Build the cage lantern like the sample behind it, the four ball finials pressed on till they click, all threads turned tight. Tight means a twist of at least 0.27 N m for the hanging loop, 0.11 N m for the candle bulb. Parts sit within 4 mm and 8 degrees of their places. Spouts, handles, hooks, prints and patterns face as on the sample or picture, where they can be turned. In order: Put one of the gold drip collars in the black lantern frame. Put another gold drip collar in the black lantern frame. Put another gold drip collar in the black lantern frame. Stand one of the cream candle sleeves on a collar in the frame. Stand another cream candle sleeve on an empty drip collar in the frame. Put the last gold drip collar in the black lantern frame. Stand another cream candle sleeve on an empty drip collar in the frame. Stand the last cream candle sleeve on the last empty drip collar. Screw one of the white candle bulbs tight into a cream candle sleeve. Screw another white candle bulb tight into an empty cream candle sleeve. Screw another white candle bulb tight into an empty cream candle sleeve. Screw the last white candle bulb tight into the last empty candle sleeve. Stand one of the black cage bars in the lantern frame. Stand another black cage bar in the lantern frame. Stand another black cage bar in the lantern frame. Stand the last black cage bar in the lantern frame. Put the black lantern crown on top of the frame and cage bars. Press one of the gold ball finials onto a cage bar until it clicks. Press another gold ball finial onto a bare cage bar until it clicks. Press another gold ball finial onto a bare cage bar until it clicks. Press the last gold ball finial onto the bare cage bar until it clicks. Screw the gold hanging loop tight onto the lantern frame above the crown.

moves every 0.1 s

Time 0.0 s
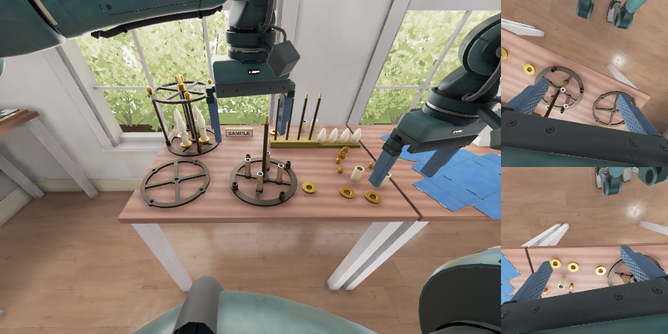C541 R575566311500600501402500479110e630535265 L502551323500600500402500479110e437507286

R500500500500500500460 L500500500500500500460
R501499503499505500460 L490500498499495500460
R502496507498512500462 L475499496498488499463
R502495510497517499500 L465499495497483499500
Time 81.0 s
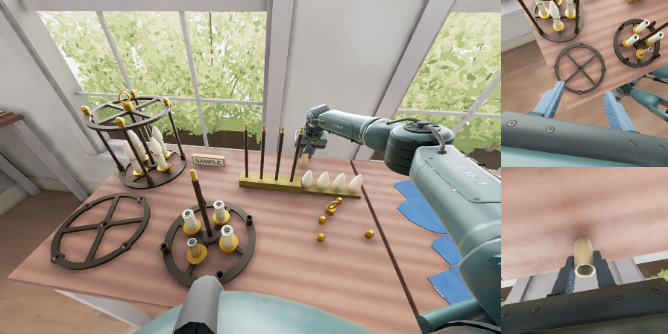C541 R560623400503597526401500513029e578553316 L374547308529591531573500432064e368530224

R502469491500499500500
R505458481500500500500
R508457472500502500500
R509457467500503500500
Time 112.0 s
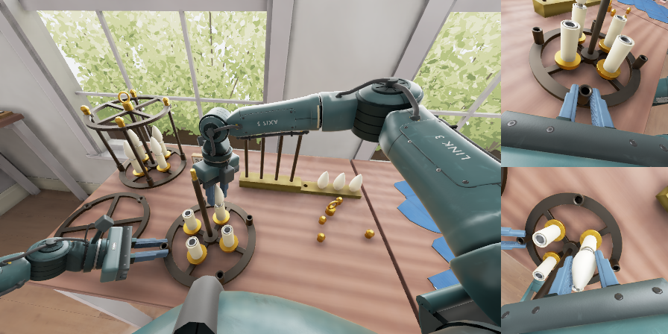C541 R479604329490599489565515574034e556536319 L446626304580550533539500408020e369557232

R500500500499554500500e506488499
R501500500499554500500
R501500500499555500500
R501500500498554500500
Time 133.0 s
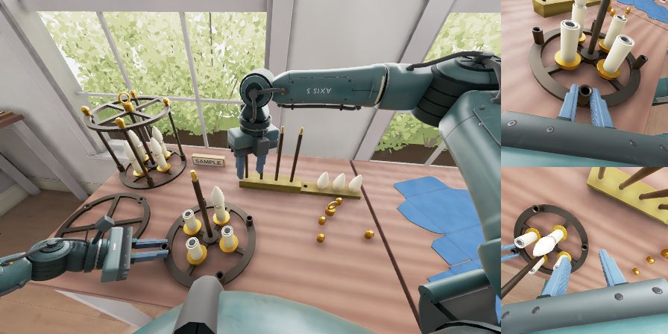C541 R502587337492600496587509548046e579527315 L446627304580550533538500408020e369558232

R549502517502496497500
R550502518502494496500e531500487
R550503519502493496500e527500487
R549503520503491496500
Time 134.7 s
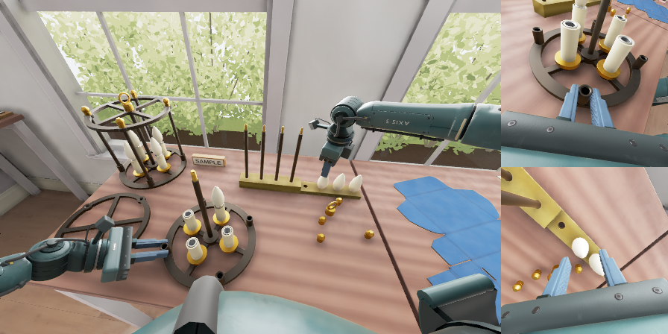C541 R567606362508599511561486578046e609537299 L446627304580550533538500408020e369558232

R500500500500499500500
R500504500
R500514500
R499524500
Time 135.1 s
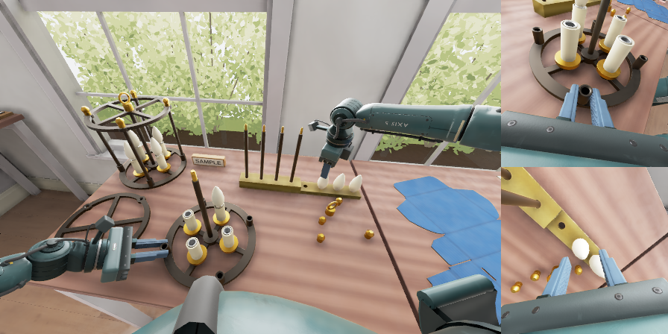C541 R567608362508599511560486579046e609538299 L446627304580550533538500408020e369558232

R499530500
R500529500
R501525500
R500519500
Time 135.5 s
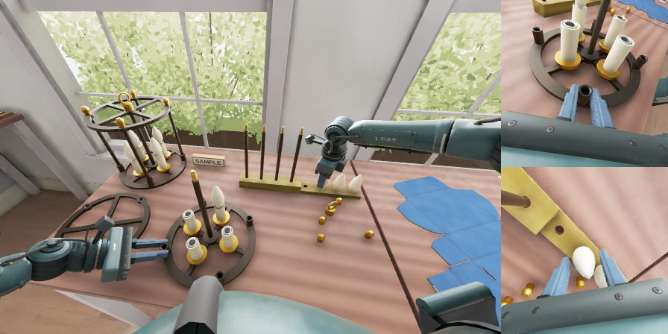C541 R567621362508599511560486579046e607543301 L446627304580550533538500408020e369558232

hold
R500502499
hold
R500500500
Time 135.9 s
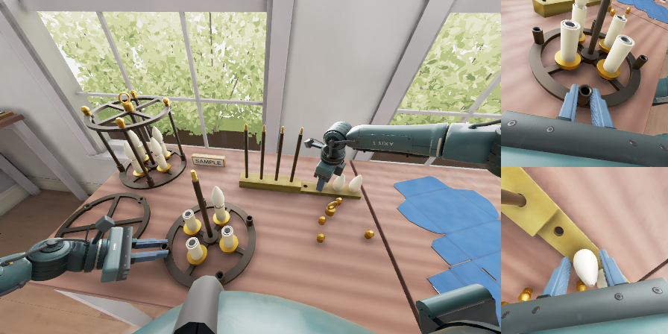C541 R567623362508599511560486579046e607544301 L446627304580550533538500408020e369558232

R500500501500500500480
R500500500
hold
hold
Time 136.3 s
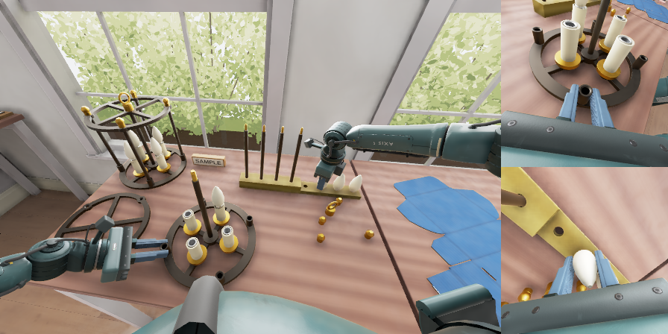C541 R567623362508599511560486579033e607544301 L446627304580550533538500408020e369558232

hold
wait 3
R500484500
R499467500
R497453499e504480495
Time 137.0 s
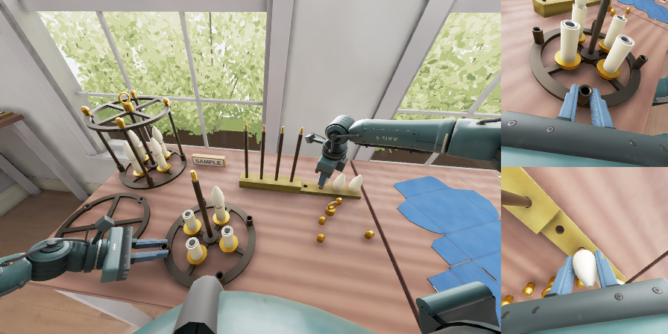C541 R567617362508599512560486579033e608541300 L446627304580550533538500408020e369558232

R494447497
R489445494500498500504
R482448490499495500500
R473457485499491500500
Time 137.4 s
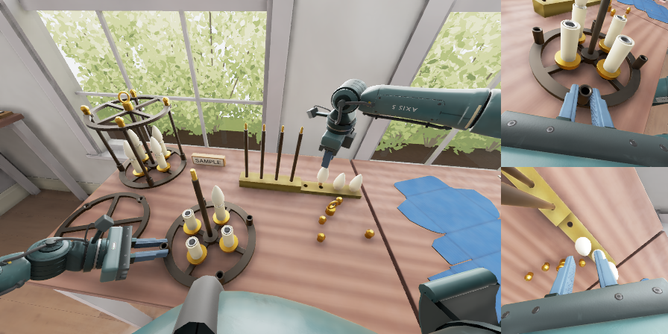C541 R564596360508599512558486580032e609532298 L446626304580550533538499408020e369557232

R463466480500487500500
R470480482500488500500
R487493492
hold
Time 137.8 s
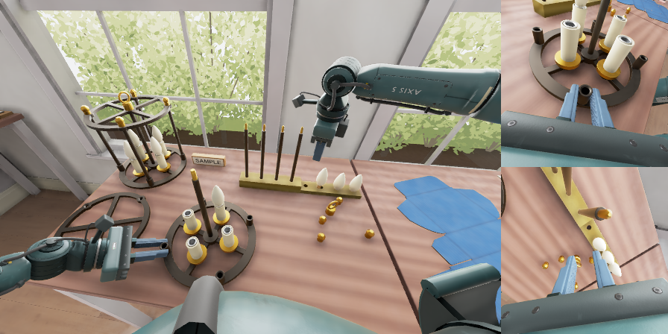C541 R551583353506599513545486588027e607529300 L446626304580550533538500408020e369557232

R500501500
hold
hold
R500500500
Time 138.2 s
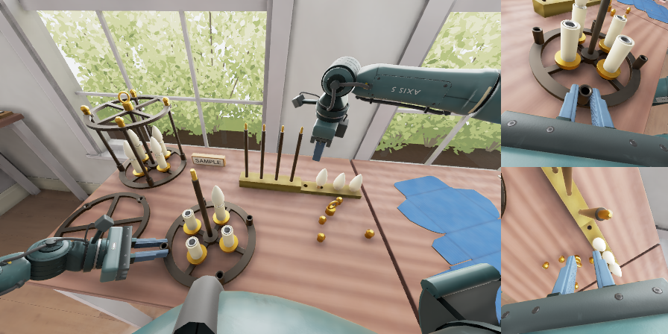C541 R551584353506599513545486588027e606529300 L446626304580550533538500408020e369557232

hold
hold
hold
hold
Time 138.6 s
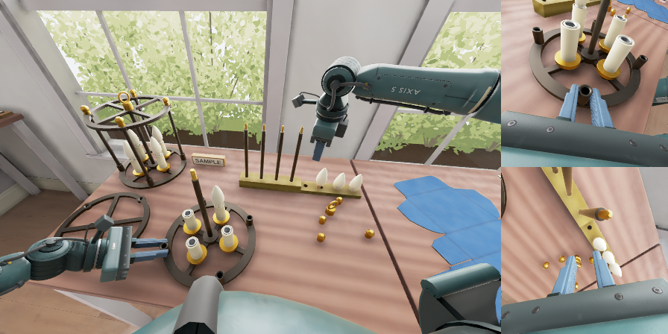C541 R551584353506599513545486588027e606529300 L446626304580550533538500408020e369557232

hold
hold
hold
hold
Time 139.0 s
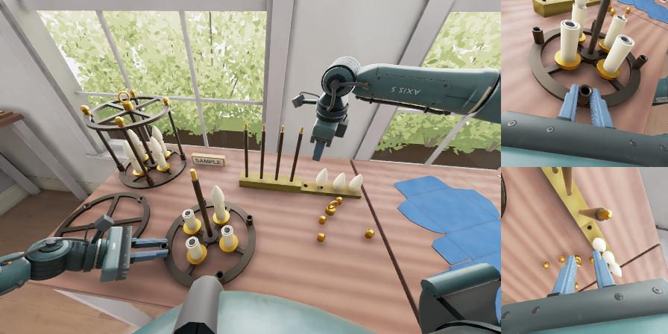C541 R551584353506599513545486588027e606529300 L446626304580550533538500408020e369557232

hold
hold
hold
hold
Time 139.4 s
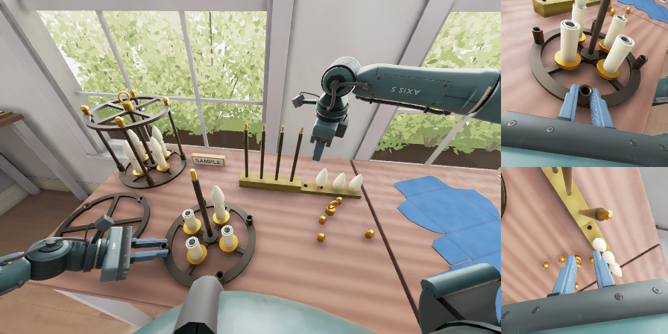C541 R551584353506599513545486588027e606529300 L446626304580550533538500408020e369557232

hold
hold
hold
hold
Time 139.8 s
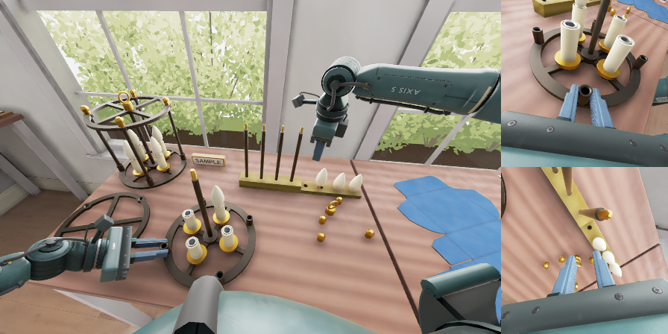C541 R551584353506599513545486588027e606529300 L446626304580550533538500408020e369557232

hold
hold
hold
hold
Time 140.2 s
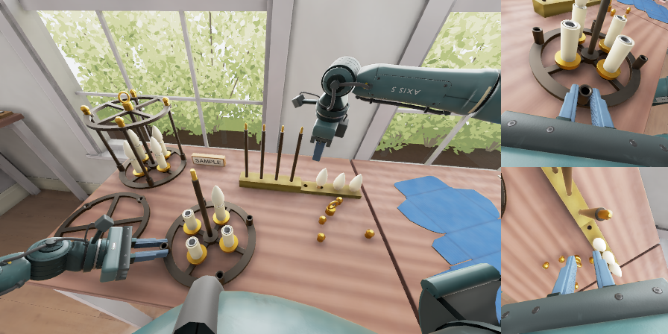C541 R551584353506599513545486588027e606529300 L446626304580550533538500408020e369557232

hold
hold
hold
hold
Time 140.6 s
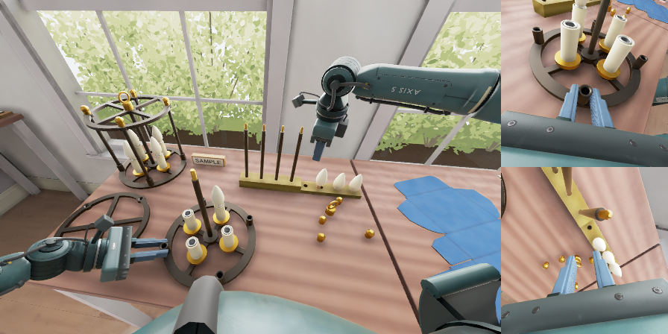C541 R551584353506599513545486588027e606529300 L446626304580550533538500408020e369557232

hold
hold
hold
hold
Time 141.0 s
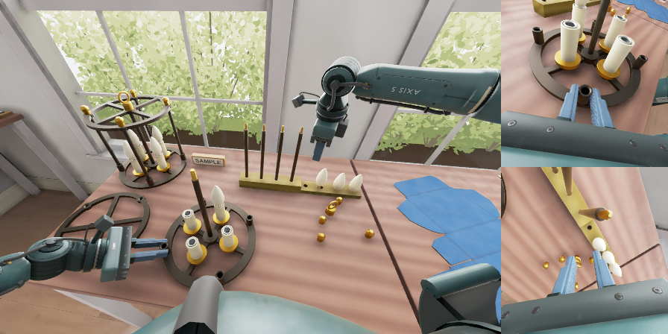C541 R551584353506599513545486588027e606529300 L446626304580550533538500408020e369557232

hold
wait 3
R503501502500495500523
R507503505500490500500
R511506507500487500500
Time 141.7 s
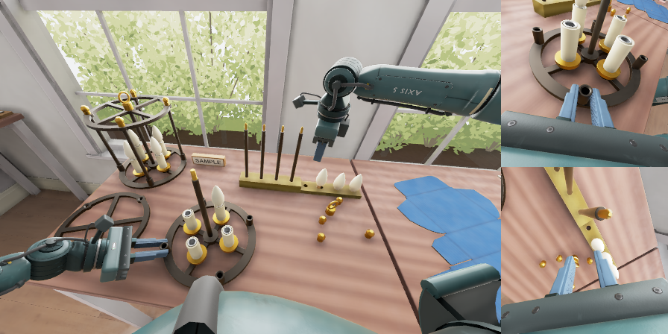C541 R552584353505599513538486591036e607529299 L446626304580550533538500408020e369557232

R513508509500485499500
R513508509500483499500
R511508507500483500500
R509507506500483500500
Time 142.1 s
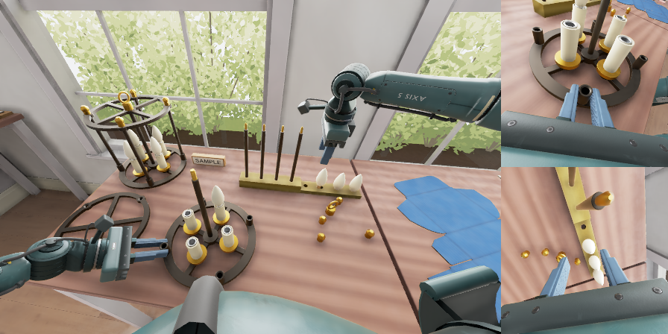C541 R557587357503599514519486597050e610532297 L446626304580550533538500408020e369557232

R508507505501483500500
R509508505501483500500
R510511506500483500500
R510515507500483500500
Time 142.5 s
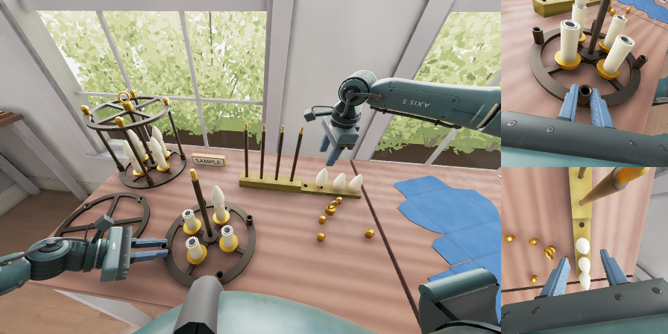C541 R562591359499599514490486598050e612534296 L446626304580550533538500408020e369557232

R510519507500484500500
R507522505500488500500
R503521502500492500500
R500513500
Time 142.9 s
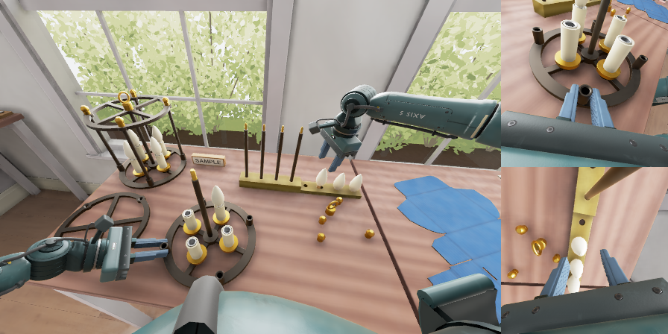C541 R565600361496599514472486595050e612538296 L446626304580550533538500408020e369557232

R500504500
hold
hold
R500511499e500500500
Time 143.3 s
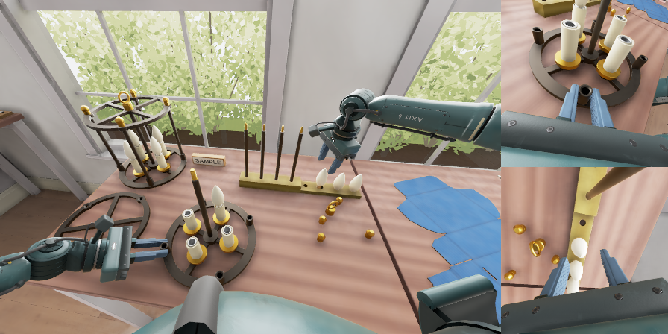C541 R565601361496599514472486595050e612538296 L446626304580550533538500408020e369557232

R500523498e499502501
R500530499
R500530500
R500527499500500501500
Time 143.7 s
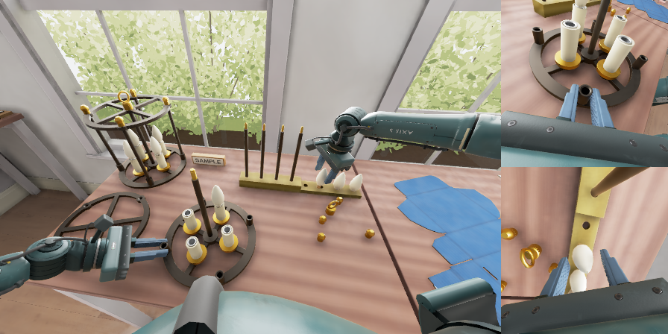C541 R564614361496599514472486595050e611540297 L446626304580550533538500408020e369557232

R500522499
R500512500
hold
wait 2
R500500500500500500476
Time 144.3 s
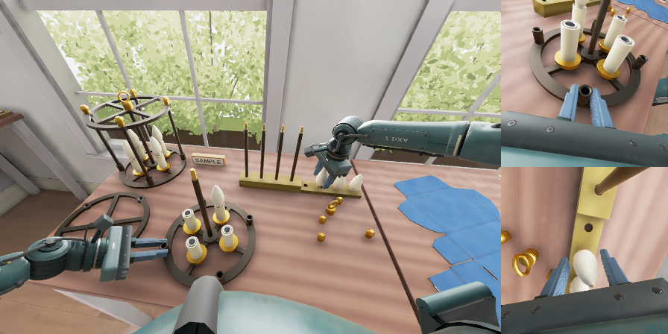C541 R564618361496599514472485595050e611542298 L446626304580550533538500408020e369557232

hold
hold
hold
hold
